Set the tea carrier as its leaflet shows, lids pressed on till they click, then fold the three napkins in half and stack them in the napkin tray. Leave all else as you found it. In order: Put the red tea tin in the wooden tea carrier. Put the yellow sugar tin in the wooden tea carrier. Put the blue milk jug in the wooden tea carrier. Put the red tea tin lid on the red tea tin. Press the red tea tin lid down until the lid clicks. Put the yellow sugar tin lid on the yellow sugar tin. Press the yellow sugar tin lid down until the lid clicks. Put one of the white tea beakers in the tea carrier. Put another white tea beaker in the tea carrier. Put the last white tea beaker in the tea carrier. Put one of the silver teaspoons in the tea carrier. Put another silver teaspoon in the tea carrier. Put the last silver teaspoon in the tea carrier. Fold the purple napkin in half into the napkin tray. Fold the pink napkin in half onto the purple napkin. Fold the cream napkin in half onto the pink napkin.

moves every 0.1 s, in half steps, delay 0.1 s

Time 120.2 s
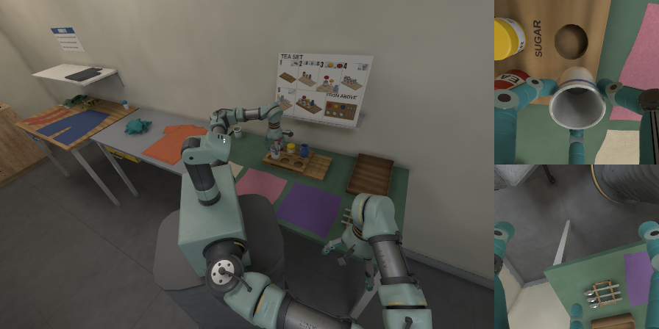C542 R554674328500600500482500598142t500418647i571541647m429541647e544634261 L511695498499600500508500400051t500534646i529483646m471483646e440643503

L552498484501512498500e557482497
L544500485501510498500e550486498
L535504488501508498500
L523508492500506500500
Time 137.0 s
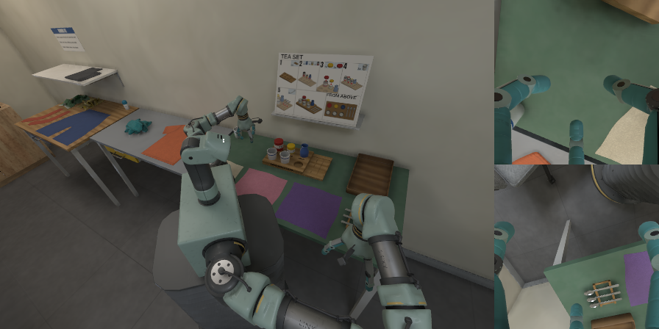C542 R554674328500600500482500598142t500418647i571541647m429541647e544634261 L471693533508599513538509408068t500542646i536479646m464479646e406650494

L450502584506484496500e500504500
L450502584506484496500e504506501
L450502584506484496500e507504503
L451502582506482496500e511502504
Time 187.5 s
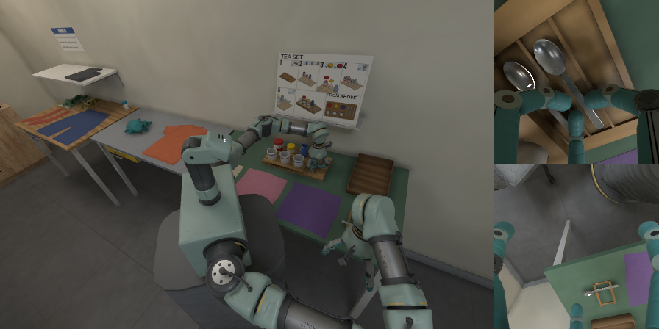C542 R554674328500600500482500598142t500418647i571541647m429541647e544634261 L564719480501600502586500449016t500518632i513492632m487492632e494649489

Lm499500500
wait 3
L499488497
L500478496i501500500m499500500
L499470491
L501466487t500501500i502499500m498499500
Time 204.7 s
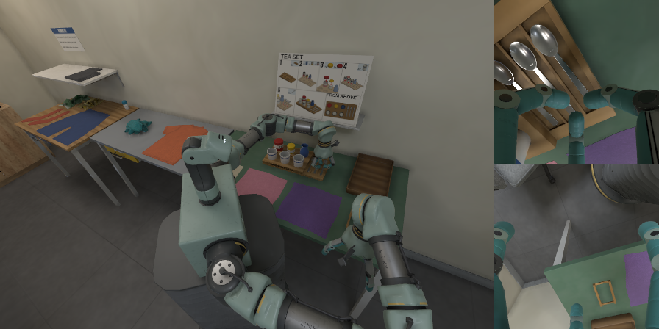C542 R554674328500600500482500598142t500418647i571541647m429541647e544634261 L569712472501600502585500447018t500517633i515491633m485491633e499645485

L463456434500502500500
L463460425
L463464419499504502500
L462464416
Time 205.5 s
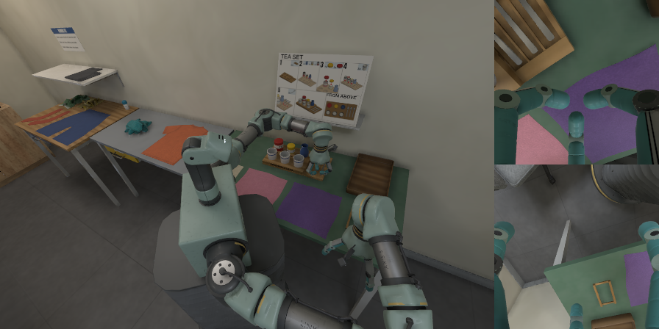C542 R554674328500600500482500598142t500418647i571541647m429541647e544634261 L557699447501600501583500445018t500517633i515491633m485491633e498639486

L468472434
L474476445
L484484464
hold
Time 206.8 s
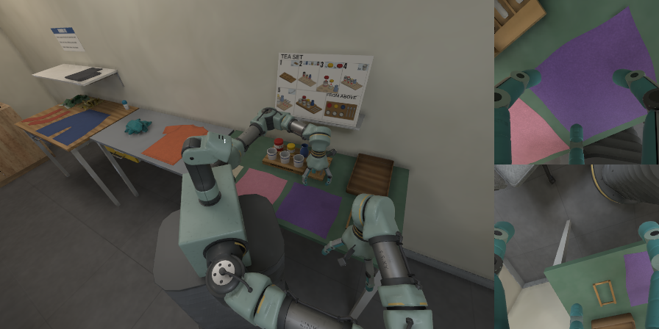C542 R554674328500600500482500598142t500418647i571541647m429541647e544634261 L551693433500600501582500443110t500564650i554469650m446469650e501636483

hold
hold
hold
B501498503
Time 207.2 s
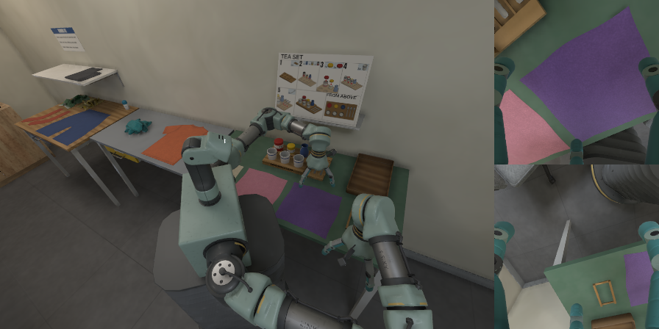C542 R554674328500600500482500598142t500418647i571541647m429541647e544634261 L551693433500600501582500443142t500582647i571459647m429459647e501636483

B502492512
B503488518
B503490514
hold
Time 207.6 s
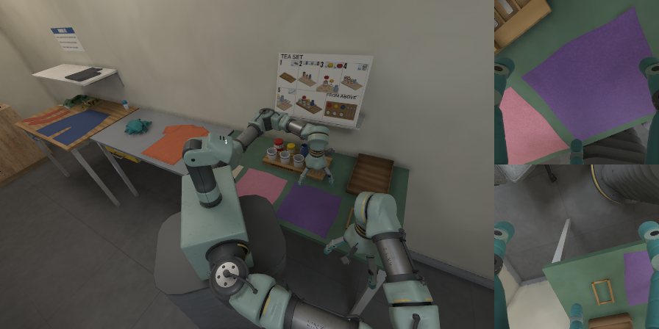C542 R557674329500600500478500598142t500418647i571541647m429541647e548634262 L549693434500600500584500446142t500582646i571459647m429459647e499636482

B500499501
B500499502
B501498504
B501497506
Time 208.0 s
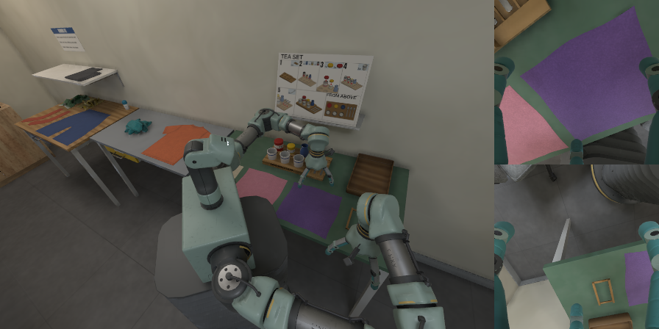C542 R557674329500600500478500597142t500418647i571541647m429541647e550634262 L549693434500600501585500447142t500582646i571459647m429459647e498636482

B501495507
B502494508
B502493509
B502493510
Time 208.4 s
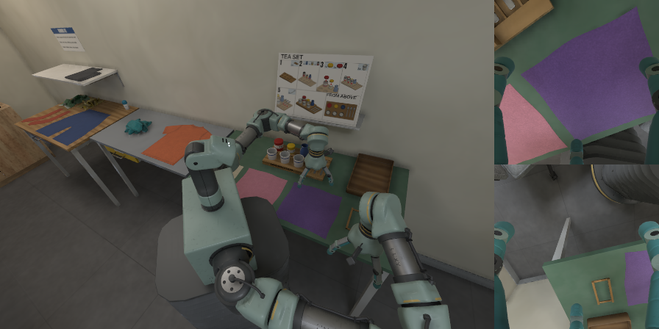C542 R559674329500600500476500597142t500418647i571541647m429541647e553634262 L549693434500600501586500449142t500582646i571459647m429459647e496636481

B502493511
B502492512
B503491513
B503491513
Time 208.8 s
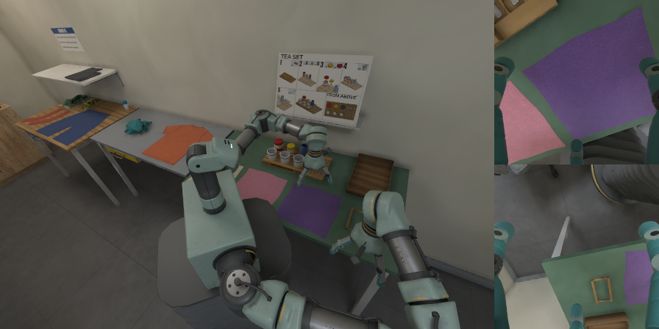C542 R561674330500600500472500596142t500418647i571541647m429541647e557634263 L547693435500600501588500452142t500582646i571459647m429459647e494636480

B503490514
B503490515
B503490515
B503490515
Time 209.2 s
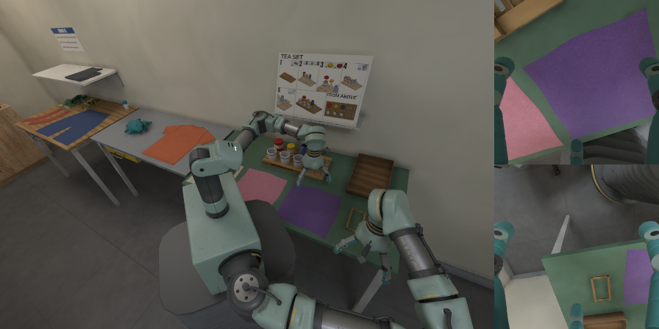C542 R565674331500600500468500595142t500418647i571541647m429541647e563634264 L546693435500600501590500456142t500582646i571459647m429459647e491636478

B503489515
B503489516
B503489515
B503490515
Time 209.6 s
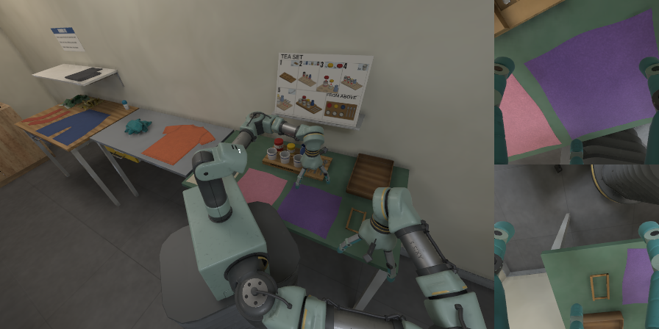C542 R568674333500600500464500593142t500418647i571541647m429541647e570634265 L545693435500600501592500460142t500582646i571459647m429459647e487636475

B503490515
B503490515
B503491514
B503491513
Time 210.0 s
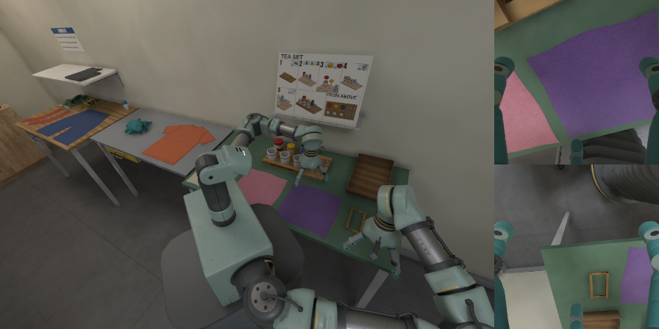C542 R571674334500600500460500592142t500418647i571541647m429541647e576634267 L543693436500600501593500464142t500582646i571459647m429459647e484636473

B502492512
B502492511
B502493510
B502493510
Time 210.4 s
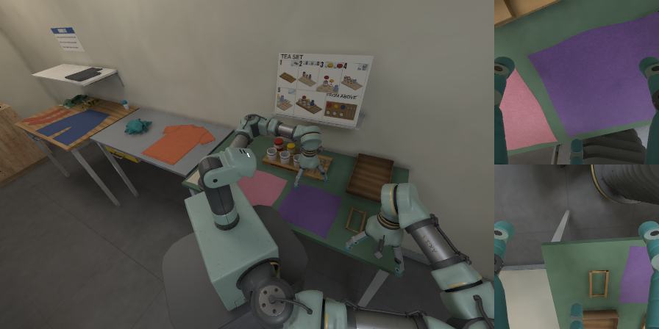C542 R573674335500600500457500590142t500418647i571541647m429541647e580634268 L542693436500600501594500467142t500582646i571459647m429459647e481636471

B502494509
B502495507
B501496506
B500497505
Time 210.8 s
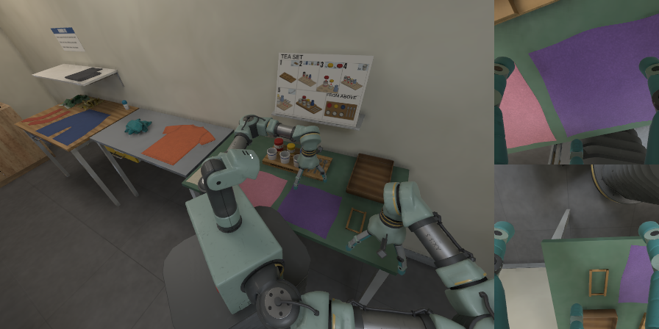C542 R575674336500600500455500589142t500418647i571541647m429541647e584634270 L541693436500600501595500469142t500582646i571459647m429459647e480636470

B500498503
B501499502
hold
hold
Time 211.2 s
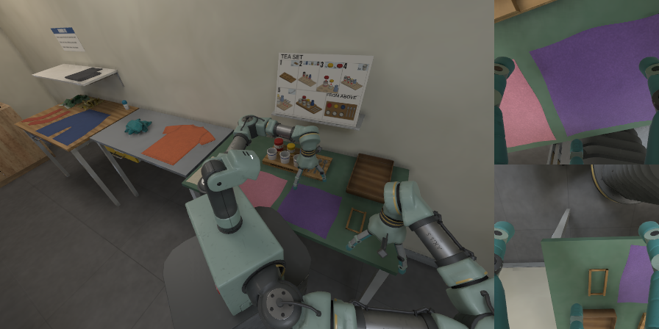C542 R575674337500600500454500589142t500418647i571541647m429541647e585634270 L541693436500600501595500470142t500582646i571459647m429459647e479636469

hold
hold
hold
hold
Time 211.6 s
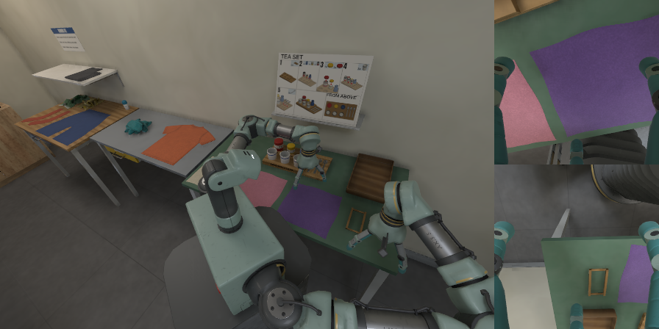C542 R575674337500600500454500589142t500418647i571541647m429541647e586634270 L541693436500600501595500470142t500582646i571459647m429459647e479636469

hold
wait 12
R498498499500498500500t500501500i499500500m501500500 Lt500499500i499500500m501500500
R498500506500492500500t500503501i496498502m504498502 L496498499500498500500
R497504512500484500500t500509503i489493504m511493504 L493500497500496500500t500497500i498501500m502501500
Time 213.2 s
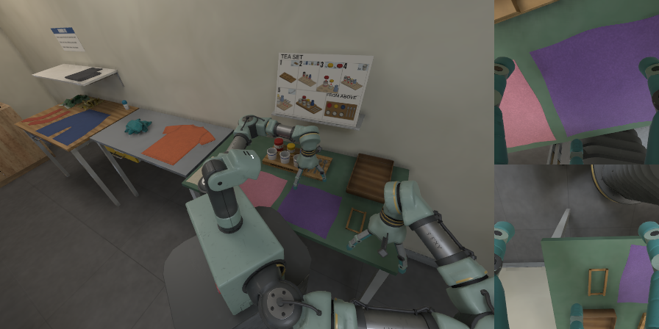C542 R575674337500600500453500588142t500419647i570541647m430541647e586634270 L541693436500600501595500470142t500581646i570459647m430459647e479636469

R496508520498474499500t500504501i495497502m505497502 L490502498502492501500t500493502i492505503m508505503
R495512524498466499500t500513503i483490504m517490504 L488504497502490501500t500497500i498501500m502502500
R495514528497460501500t500499498i503502498m497502498 L486504497502488501500t500493502i491505503m509505503
R496514533497456501500t500507501i490495501m510495501 L484504496502488501500t500484503i478512504m522513504
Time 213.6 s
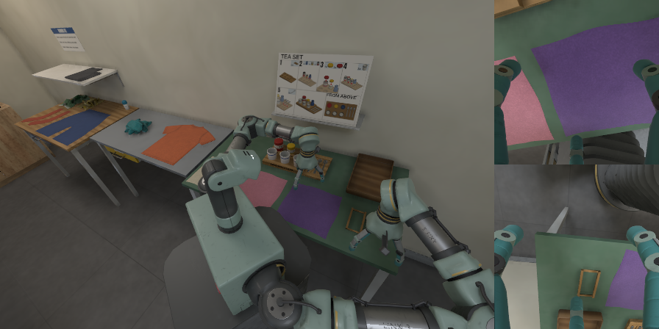C542 R575676340500600499440501580120t500429650i558533651m442533651e586634273 L539694436500600501597501475136t500576647i566462648m435462648e478636469

R495514535497454501500t500495497i508505496m492505496 L484504496502486501500t500499499i500500499m499500499
R495516535498454499500t500500498i505503497m495503497 L484504496502486501500t500495500i493504500m507504500
R496516533500454500500i505503497m495503497 L484506496500486500500t500506498i510495496m490494496
R496516533499454502500t500503499i500500498m500500498 L484506496500486500500t500497500i499501499m502501499
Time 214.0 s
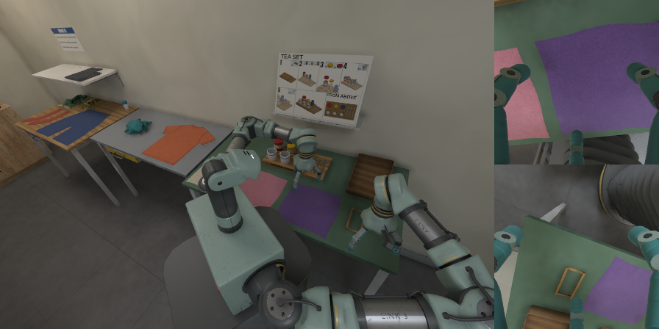C542 R575679346500600497421502561129t500428647i562536648m438536648e587633280 L537695436499600502598501483116t500568648i556468650m444468650e477637470

R496516533497454501500t500503500i498499499m502499499 L484506496502486501500t500483500i482511500m519511500
R495516535497454501500t500505500i497498499m503498499 L484504496502486501500t500498499i501500498m499500498
R495516535498454499500t500503500i496498500m504498500 L484504496501486503500t500499499i503498499m497498499
R496516533498454499500t500506501i492495502m508495502 L484504496501486503500t500506498i507496497m492496497
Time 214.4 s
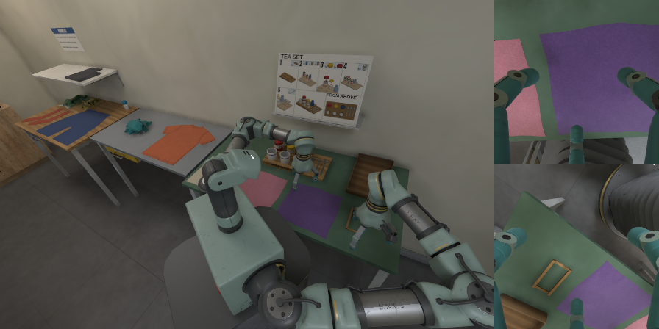C542 R574682352500600496407501537121t500432647i560535647m440535647e587633286 L535697435499600503600502491104t500562648i551471649m449471649e476639471

R496514533500454500500t500499500i497498500m503498500 L484504496501486503500i502498498m497498498
R496514533499454502500t500501500i497498500m503498500 L484506496502486501500t500499499i500500499m500500499
R496514533499454502500t500501499 L484506496502486501500i499500500m501500500
R496516533498454499500t500503499i497498499m503498499 L484506496502488501500t500496500i497502500m503502500
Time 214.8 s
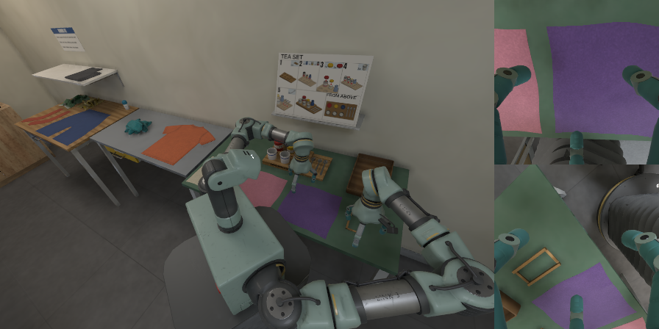C542 R574685358500600495400501510112t500434647i555532647m445532647e587632292 L532698435497600503600503499112t500564646i555468647m445468647e475640471

R496516533498454499500t500504500 L484504496502488501500t500491501i489506501m511506501
R495516535498454499500t500504501i497498500m503498500 L485504494502486501500t500498500i498501500m502501500
R496516533497454501500t500504500i497498500m503498500 L483504493502486501500t500499500i499501500m502501500
R496516533497454501500t500503500i495497500m505497500 L483506493502486501500t500499500i495503500m506503500
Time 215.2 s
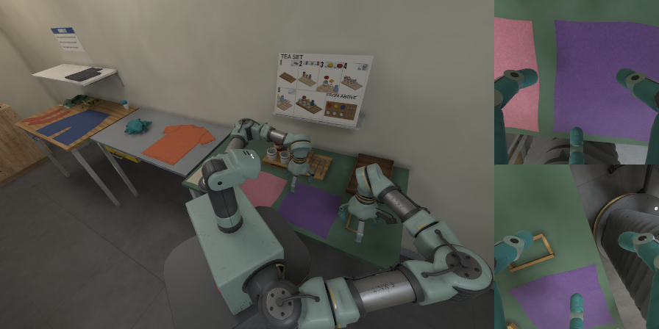C542 R573688364502600494402501482104t500439647i551530647m449530647e586632299 L530699434496600504600503507099t500558647i550471647m450471647e474641471

R496516533497454501500t500503500m504498500 L484506496502486501500t500486500i479512498m521512498
R496514533500454500500t500503500i496497500m504497500 L484504496501486503500t500496500i497502500m503502500
R496514533500454500500t500503500m503498500 L484504496501486503500i499500500m500500499
R496516533500454500500t500503500i496498500m504498500 L484504496502486501500t500501500i506497500m494496500
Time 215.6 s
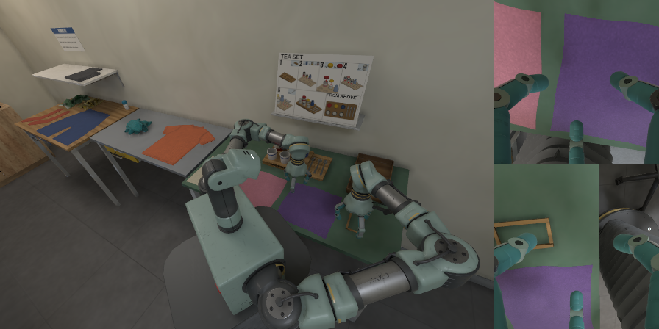C542 R573691370503600493410500456094t500443647i547527646m453527647e585631305 L527701434495600504599504516080t500551647i540477647m460477647e472642472

R496516533497454501500t500504500 L485506494502486501500t500498500
R496516533497454501500t500504500i495498500m504498500 L485504494502486501500i499500500m501500500
R496516533497454501500t500504500 L485504494502486501500t500497500i495503500m505503500
R496516533500454500500t500504500i496497500m504497500 L484504496502486501500t500489499i484509498m516509498
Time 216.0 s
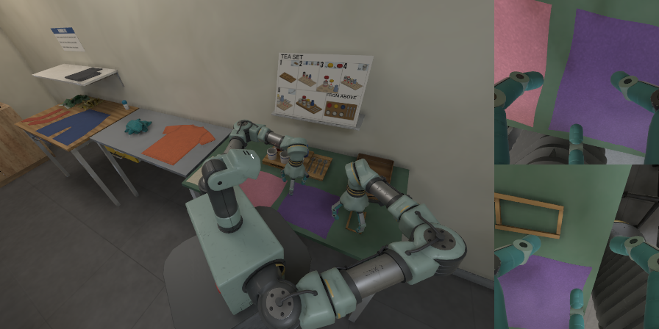C542 R572694377505600492426498433085t500448647i542525646m457525647e584631311 L524702433494600505597504524084t500551647i543475647m458475646e471643472

R497516531500454500500t500505500i497498500m504498500 L484506496502486501500t500498500i497502500m503502500
R496514533500454500500t500505500i496497500m504498500 L485506494502486501500t500487498i486508497m514509497
R496514533497454501500t500505500m504498500 L485504494502486501500t500499500i504498501m496498501
R496516533497454501500t500505500i496498500m504497500 L485504494501486503500t500498500i503499501m497499501
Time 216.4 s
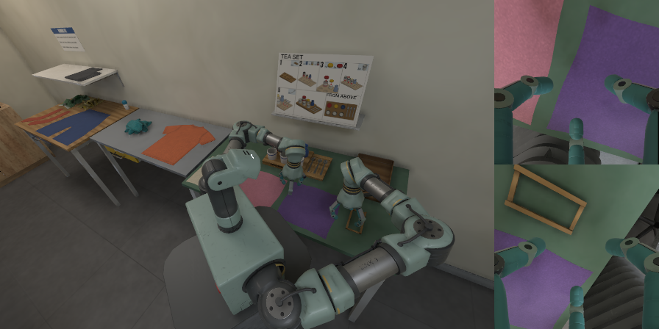C542 R572697383506600493447497415074t500453647i538522647m462522647e582631317 L522703433493600505595504532058t500540646i531482645m470482645e470644472

R497516531498454499500t500505500 L484504496501486503500
R497516531498454499500t500505500i496498500m504497500 L485504494502488501500t500498500i499500500m500500501
R497516531500454500500t500505500 L485504494502488501500t500495499i492504498m508504498
R497514531499456502500t500508499i490494498m510494498 L485506494502488501500t500497500i497501500m503502500
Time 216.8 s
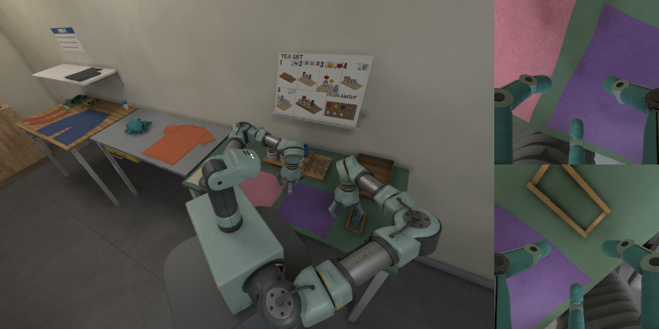C542 R571701389508599493472496404064t500459647i535520647m466519647e580631323 L519704433492600506592505540064t500540646i534480647m465480647e469645473

R495518528499464502500t500519495i477487492m523487492 L487510495502488501500t500494499i493504498m508504498
R494522526498472499500t500503500i497499500m503499500 L489512496500490500500t500486497i484510495m516509495
R491528522500482500500t500507499i493496499m507497499 L491518494500492500500t500499500i498501500m502501500
R488534521500488500500t500495503i508504504m492505504 L491524494t500493499i491505498m509505498
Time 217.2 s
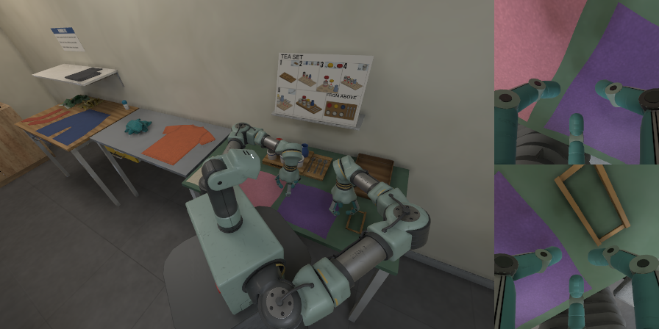C542 R571704394508599494493495400037t500471645i522513644m478512644e578633328 L517707432492599505589505546038t500529644i522487644m478487644e468647473

R484540519t500497501i505503502 L494530493t500503502i507496503m493496503
R484544519t500497501i505503502m495503502 L496534494t500500502i504498502m496498502
R485542516 L496534494
R488536515 L496530494
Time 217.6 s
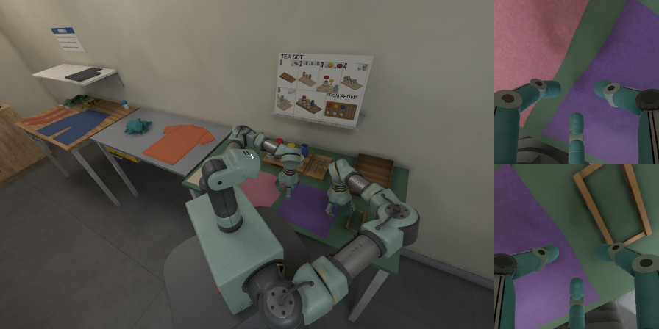C542 R568712398508599494497494400046t500468646i527516646m473516647e576637333 L517712432491599505588505547045t500531646i526485646m474485646e468650473

R493522508 L498520495
hold
hold
R499498497
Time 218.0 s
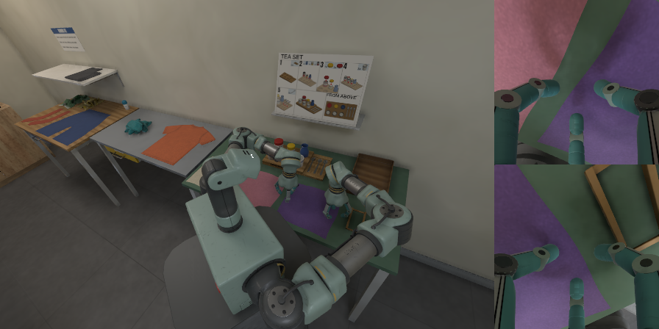C542 R567716400508599494497494400046t500469646i527516647m473516647e575641335 L516716431491599505588505547045t500531647i526485646m474485646e468653473

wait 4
R498494495
hold
hold
hold
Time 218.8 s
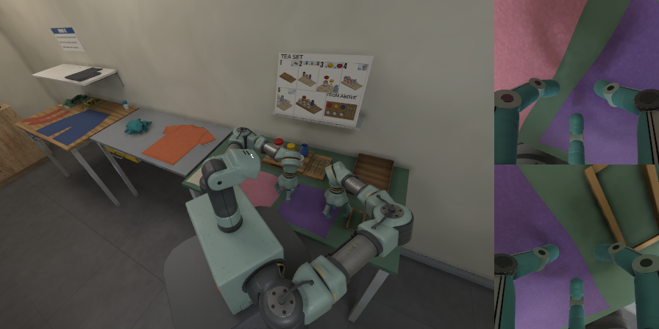C542 R567716399508599494497494400046t500469646i527516647m473516647e575641335 L516716431491599505588505547045t500531647i526485646m474485646e468653473

hold
R499504497 L499502497
R499508497 L499508497
R499512497e499520502 L499512497
R499510497 L499510497
R499508497 L499508497
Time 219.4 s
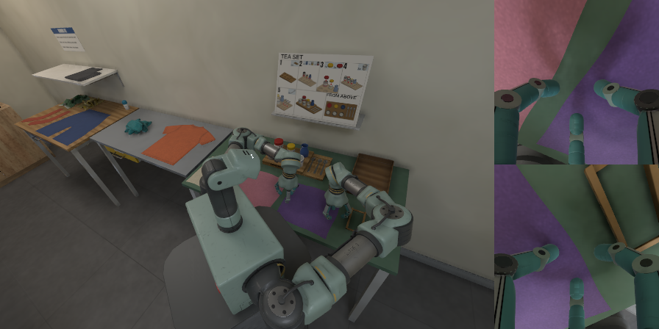C542 R567717399509599494497494400046t500469646i527516647m473516647e575642335 L516717431491599505588505547045t500531647i526485646m474485646e468654473

R499504497 L499504497
R499504497 L499504497
hold
L499500497
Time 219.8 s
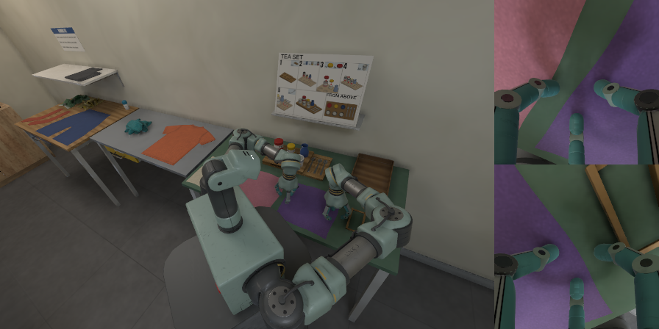C542 R567718399508599494497494400046t500469646i527516647m473516647e575644335 L516719431491599505588505547045t500531647i526485646m474485646e467655473

hold
R499498497
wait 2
R499500497 L499500497
R499502497 Lt500500499
hold
Rt500502500i498499500m501499500
Rt500509497i488493496m511493496 Lt500491498i490506497m510505497
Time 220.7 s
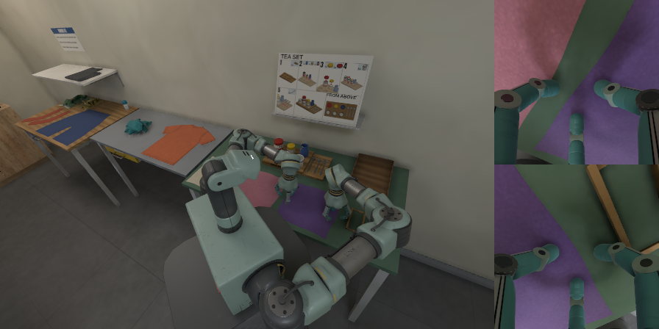C542 R567719399508599494497495400046t500469646i527516647m474516646e575644335 L516719431492599505588505547045t500531646i526485646m474485646e467655473

R498500499t500519493i477486489m523486489 L501500496t500481494i478513490m522512490
R498500499t500528486i467481478m534480478 Lt500473487i467519479m533519479
R496498499t500525487i471483479m529483479 L501498496t500476488i472516481m528516481
R496496499t500487508i516510510m484510510 L501496496t500513507i515491509m485491509
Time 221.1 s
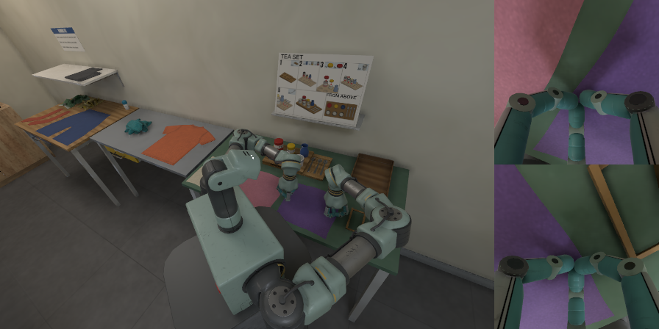C542 R567720400508599494497494400000t500491638i506501636m494501636e575644336 L517720431491599505588505547000t500510638i506499636m495498636e468655472

R496496499t500484509i513511511m486510511 L501496496t500515509i513490511m486490511
R496498499t500488507i513510509 L502496494t500512507i513490509m486491509
R496498499i506504503m494504503 Li506496503
Rt500483504i496498499m503498499 L501498496t500502501
